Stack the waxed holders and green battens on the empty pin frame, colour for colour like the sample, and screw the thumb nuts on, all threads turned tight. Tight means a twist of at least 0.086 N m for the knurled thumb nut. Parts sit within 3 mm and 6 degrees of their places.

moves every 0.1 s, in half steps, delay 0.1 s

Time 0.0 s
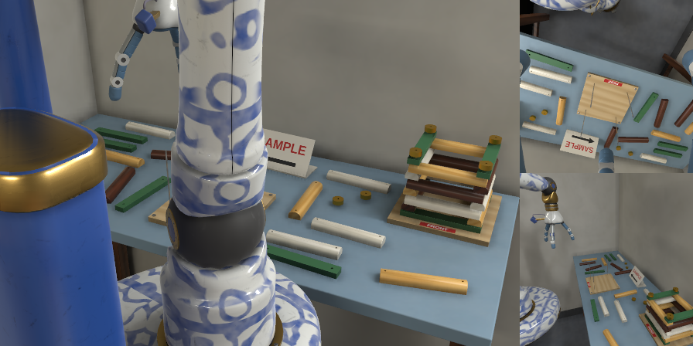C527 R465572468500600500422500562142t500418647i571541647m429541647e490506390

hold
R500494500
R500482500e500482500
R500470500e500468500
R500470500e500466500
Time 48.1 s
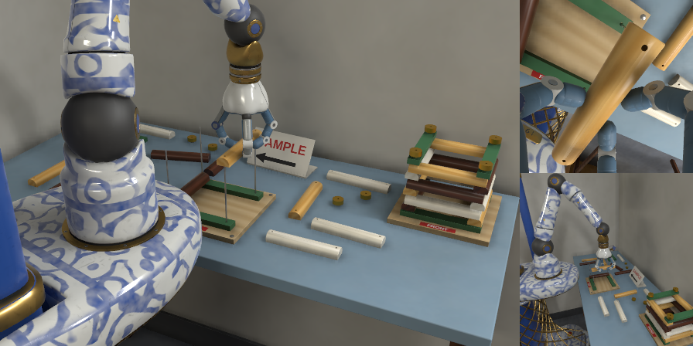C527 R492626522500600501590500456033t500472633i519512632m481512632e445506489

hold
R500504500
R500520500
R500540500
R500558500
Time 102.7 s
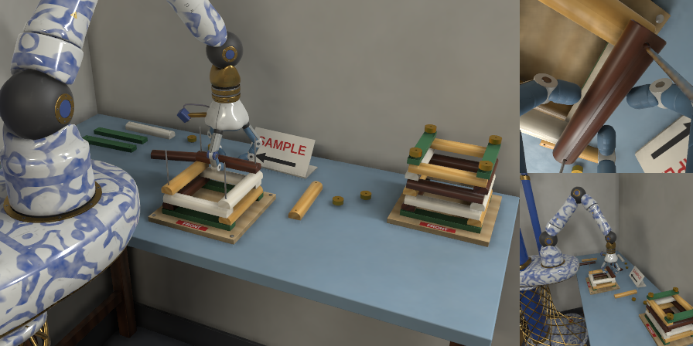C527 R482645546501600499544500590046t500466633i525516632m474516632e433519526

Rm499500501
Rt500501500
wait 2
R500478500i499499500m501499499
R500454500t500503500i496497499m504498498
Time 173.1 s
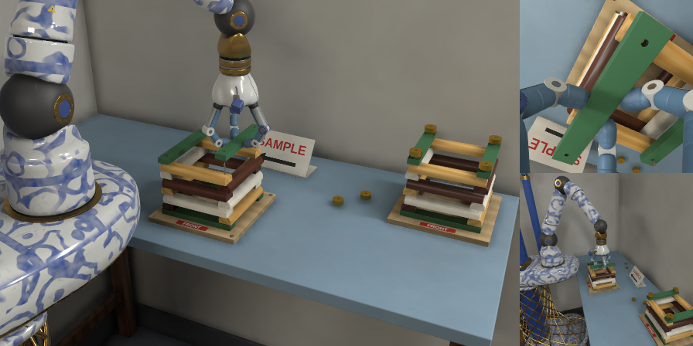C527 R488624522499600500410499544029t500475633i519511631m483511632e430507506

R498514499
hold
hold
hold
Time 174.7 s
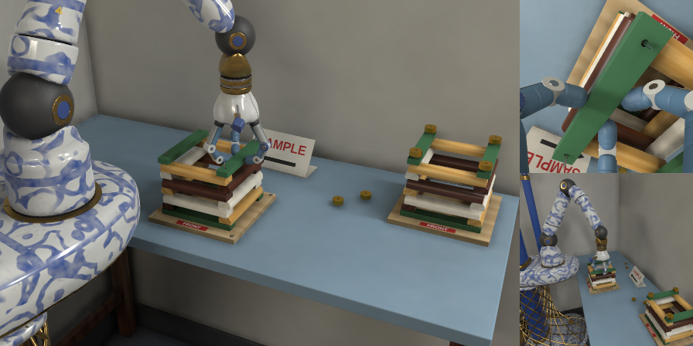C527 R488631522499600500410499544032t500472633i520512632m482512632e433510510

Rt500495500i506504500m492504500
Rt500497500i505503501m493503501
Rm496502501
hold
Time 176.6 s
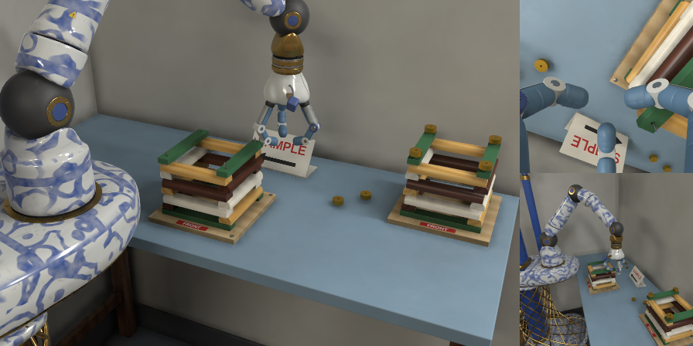C527 R516627529499600500410499544036t500474632i522513633m478513632e451524520

R589578519m499500500
R587578518501500496500
R577578517
R561576514
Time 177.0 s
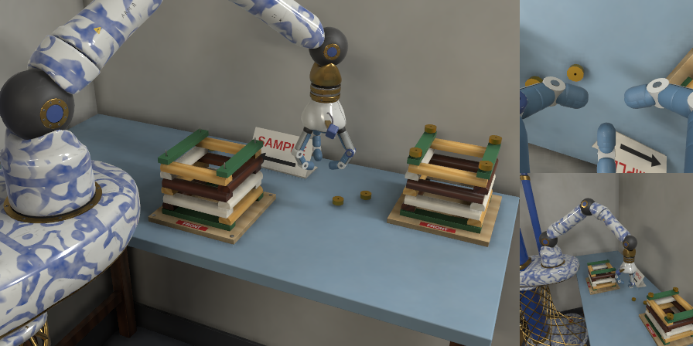C527 R533642532499600499410499544036t500474632i522513633m477513632e463538523

R539564509e534562507
R518548504
R504526501
hold
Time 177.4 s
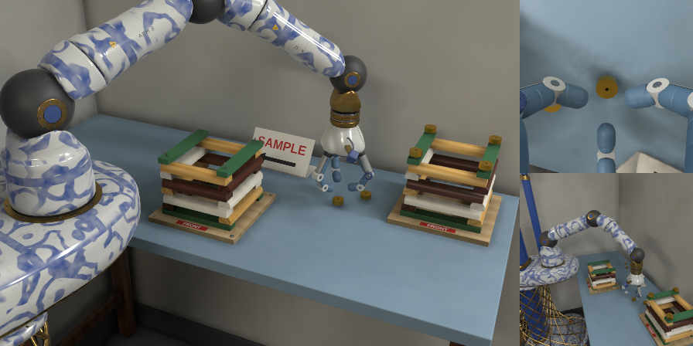C527 R542656534499600499410500544037t500474632i522513633m477513632e472552524

R500500500
hold
hold
hold
R498518499
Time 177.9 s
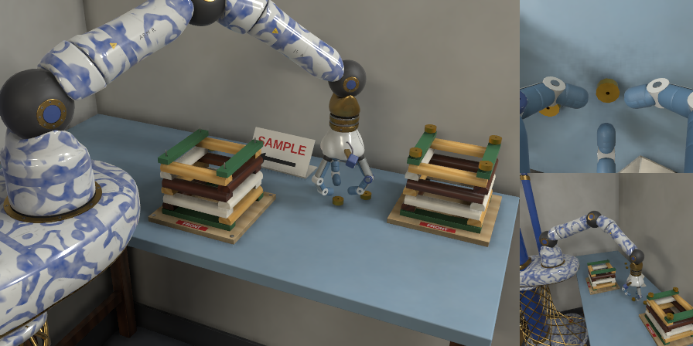C527 R542656534500600500410500544037t500474632i522513633m477513632e472552524

R499534497
R499538497
R498530499
R500516500
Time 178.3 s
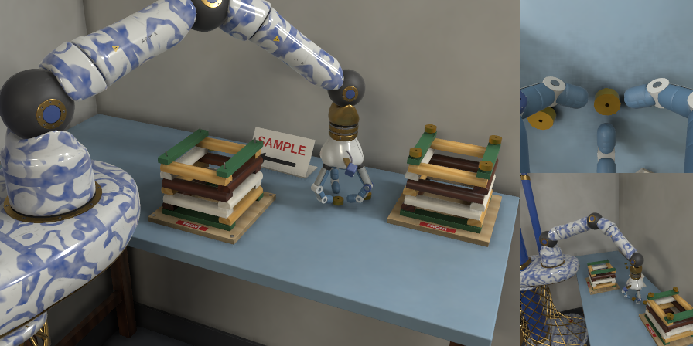C527 R542662534500600500410500544037t500474632i522513633m477513632e473555524

hold
R500500500
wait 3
Rt500505500i495497500m504498500
hold
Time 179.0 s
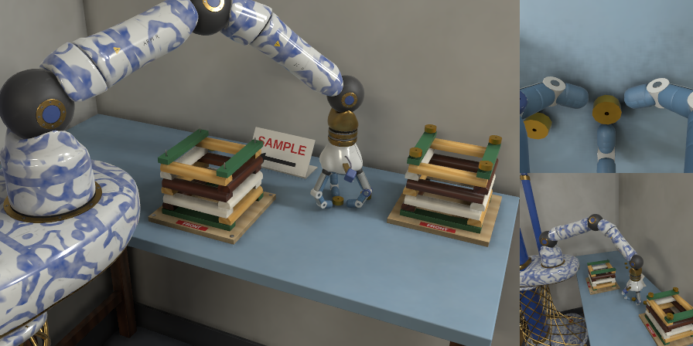C527 R542664534500600500410500544036t500474632i522513633m477513632e474556524

Rm504498500
Rt500503500i495497499m504498500
Rt500503500i495497499m504498500
Rt500503500i496497500m504498500
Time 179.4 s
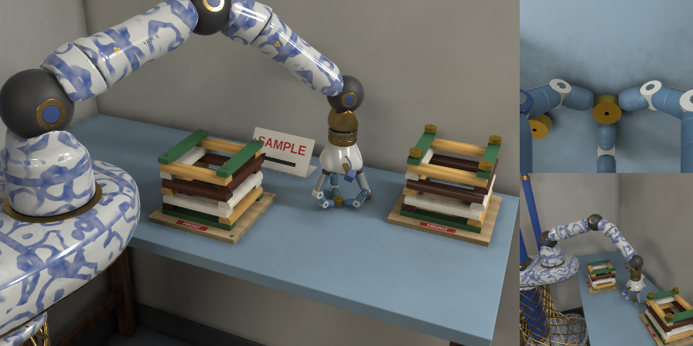C527 R542664534500600500410500544026t500479633i517510633m481511632e474556524

Rt500504500i496497500m504497500
Rt500500499i498499499m502499499
Rt500502498i496498497m504498497
Rt500503497i495497495m505497496
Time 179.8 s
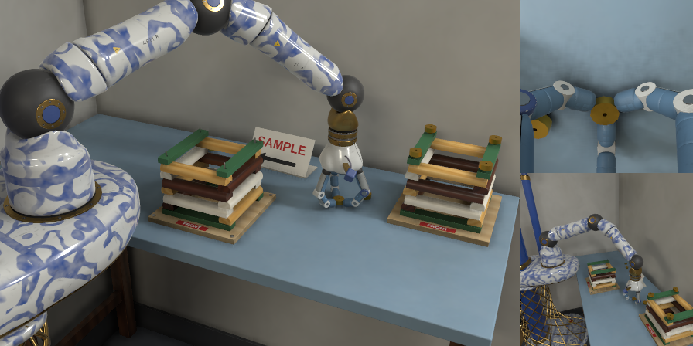C527 R542664534500600500410500544020t500480632i514508633m484509633e474556524

R500492500t500503498i495497496
R500478500
R498456499i496498498
R494432498
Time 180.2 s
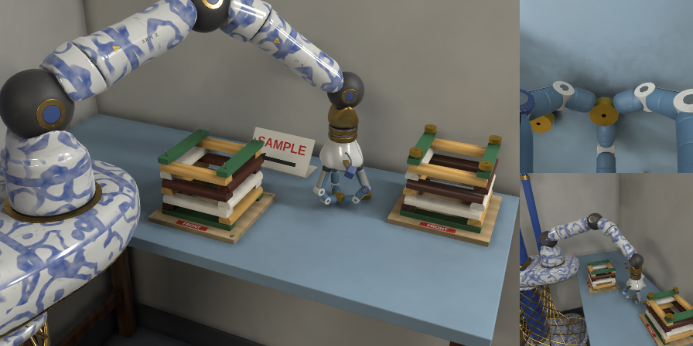C527 R542659534500600500410500544019t500481632i514508632m484509632e473553524

R477418492500494500500e467438497
R451412482499484502500e449418494
R429414474499478502500
R419418471499476502500
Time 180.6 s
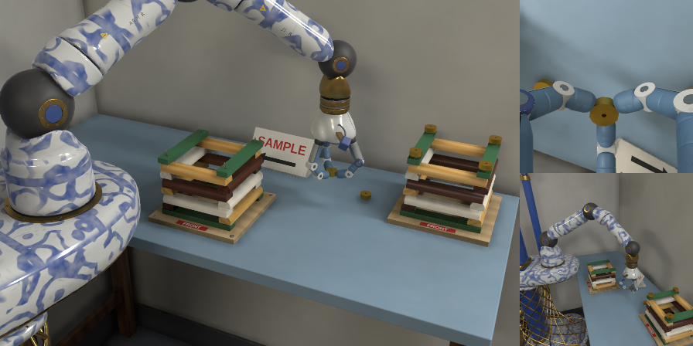C527 R532641531501600500406500535019t500481632i514508632m484509632e463536522

R415422470499474502500
R413422469499474502500e431410447
R411428468497472501500e430418439
R406438466497470503500e430426430
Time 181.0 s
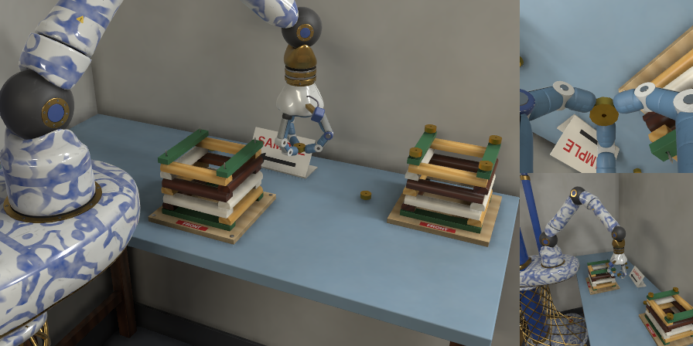C527 R514625524501600501401501517019t500481632i514508632m484509632e447516511

R400456465497468503500
R395478461499468502500
R393492460499468502500
R396498463499468502500
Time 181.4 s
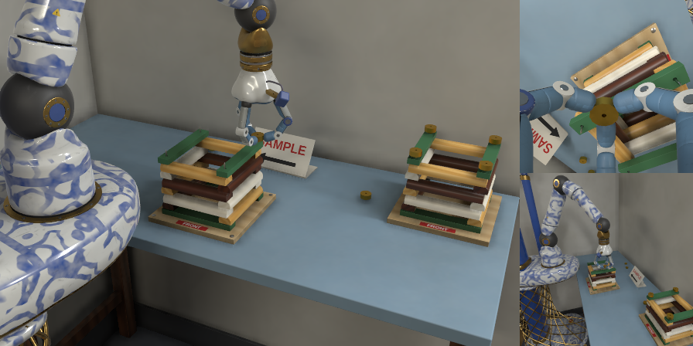C527 R492619516501600500400501493019t500481632i514508632m484509632e432504496

R417502470499474502500
R445504482497482503500
R470504490497490503500
R487504496499496502500t500502499i496499498m503498498
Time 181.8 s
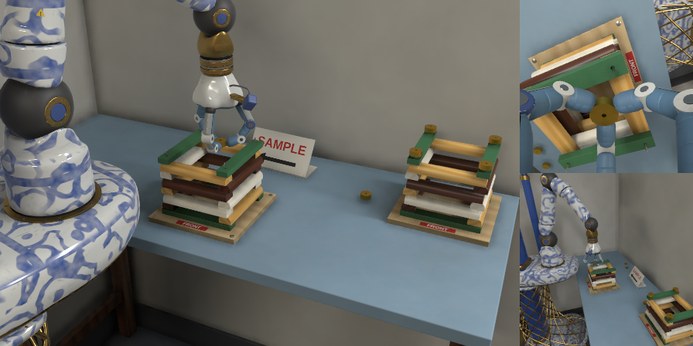C527 R479620512501600500402500479019t500481632i514508632m484509632e425501488

R492502497t500501499i497500498
hold
R500500500m503499498
hold
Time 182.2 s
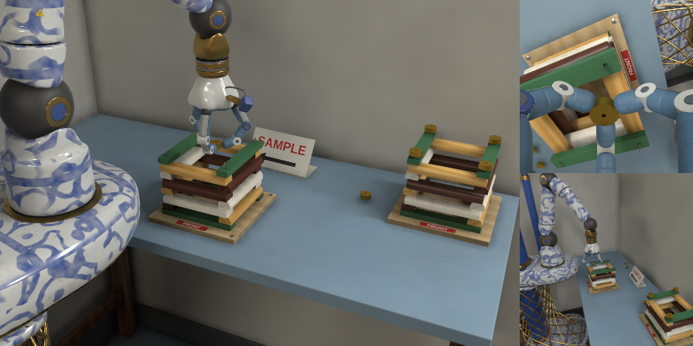C527 R478620512500600500402500479020t500480632i514508632m484509632e424501487

hold
hold
R508504490i498499499
R517508480
R521512475e519504500
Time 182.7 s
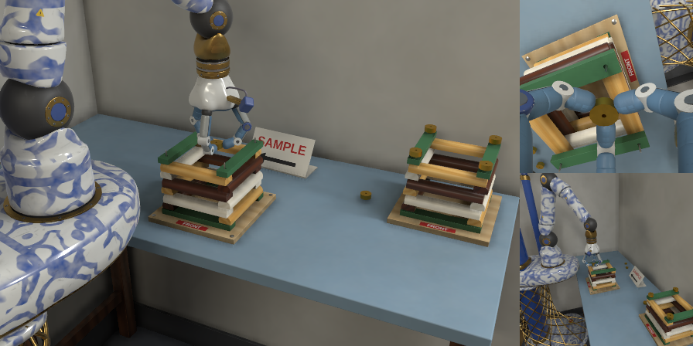C527 R479621510500600500402500479020t500480632i514508632m484509632e426501488

R518514478e523504493
R509516486i497499499e521502494
R504514495e515502499
R501512498
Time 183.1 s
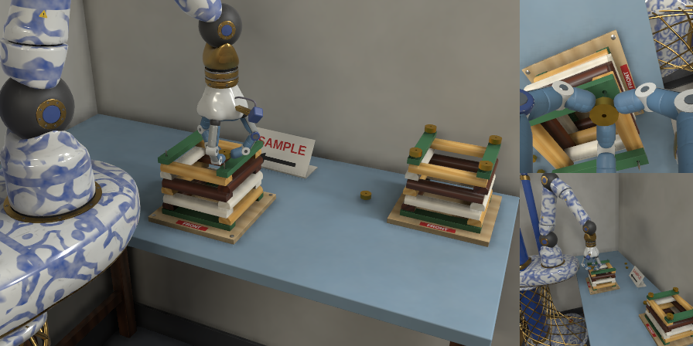C527 R482624507500600500402500479020t500480632i514508632m484509632e430502487

R500510500
R500506500
hold
hold
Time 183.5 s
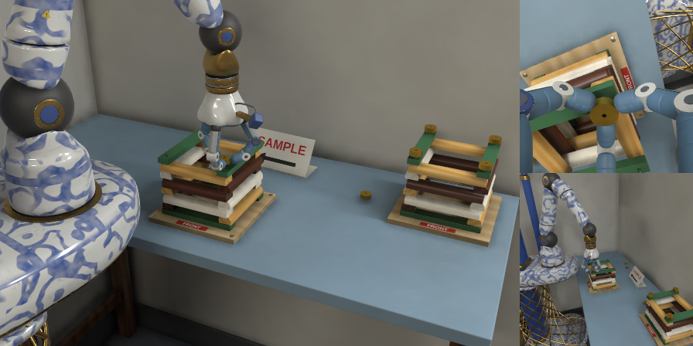C527 R482626507500600500402500479020t500480632i514508632m484509632e431502488

R500504500i496498498m504498498
R500510500t500503499i495497497m505497497
R500510500m506497497
R500506500500504500500
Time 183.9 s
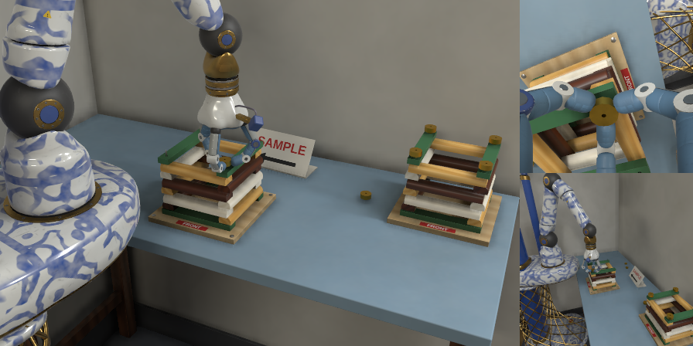C527 R482627507500600500402500479020t500481632i514508632m484509632e432502489

R500502500500528500500
R500502500500558500500i495498497
R500502500500588500500i494498497m505496497
R500502500500610500500t500504498i493497496m506496496
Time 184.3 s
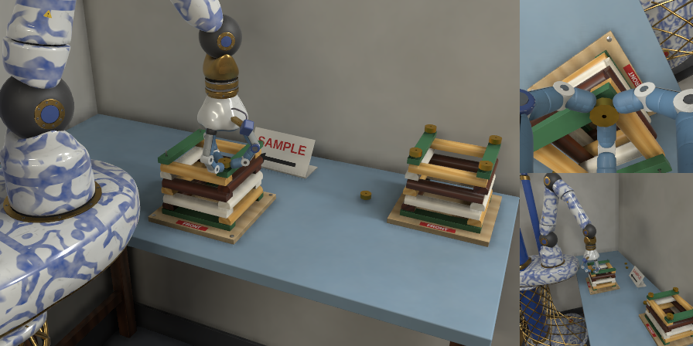C527 R482627507500600500402500518019t500481632i514507632m484509632e432503490

R502502501498620499500m507495496
R502502501498620499500t500504498i492496495m508495495
R503500499500620500500
R503500499500620500500
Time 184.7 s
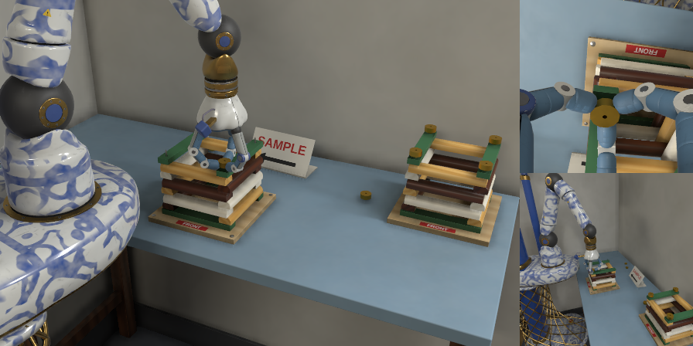C527 R482628507500600500442501582018t500482631i514507631m485509631e431503491

R501502498499620502500
R501500498500620500500
R501500496500622500500m507494495
R501502496500622500500i491497495
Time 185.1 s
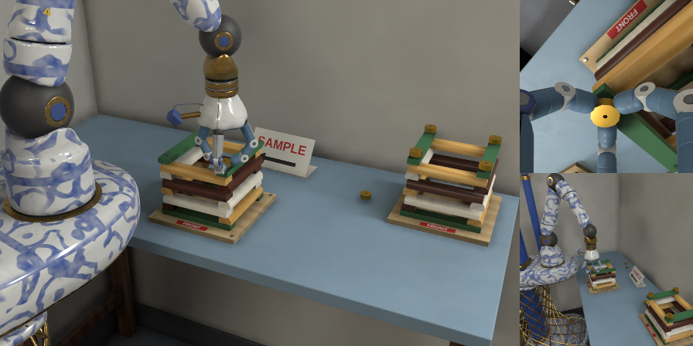C527 R482628507500600500538500592018t500482631i514508632m485510631e430503495

R501502496500620500500
R501500496500620500500m507494496
R499500496500620500500e490506524
R499500496500622500500
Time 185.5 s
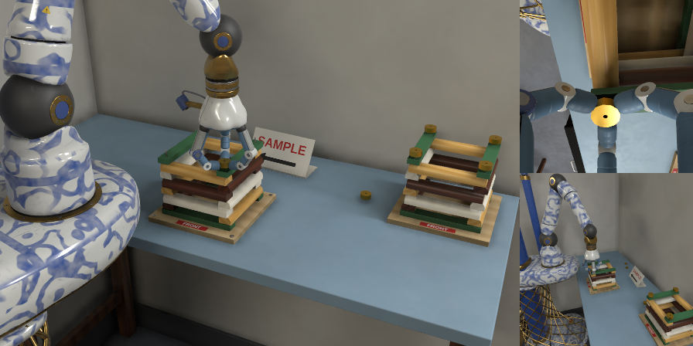C527 R482628507500600500596500529018t500482631i514508632m485510631e428504499

R499502496500622500500
R497502495500620500500
R497500495500622500500
R497500497500620500500e485512539
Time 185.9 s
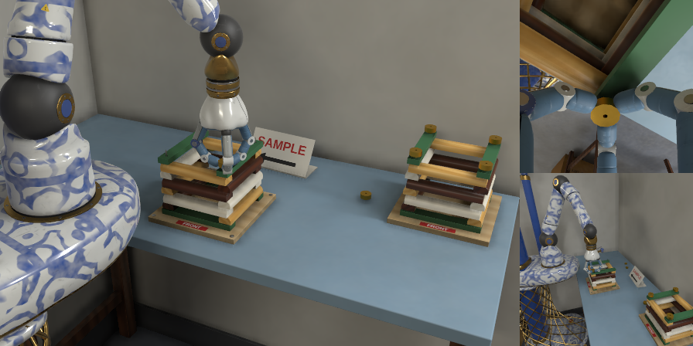C527 R483628507500600500582500443018t500482632i515507632m485509631e426506505

R497502497500620500500
R497502497500622500500
R496502499500620500500
R496502499500620500500e478530558
